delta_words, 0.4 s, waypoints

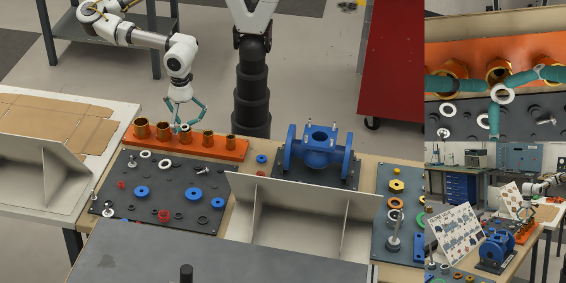R -125 1387 1691, 0 100 -1, 65 0 -76, 28, tips 0 -17 165, 19 8 166, -20 10 167. Base. Camera 1445, -1 65 76, 100 2 0

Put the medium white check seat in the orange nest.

R right 3 down 5 away 14 tipaway 0 close 15t500500499i494499498m507499497 B500500500
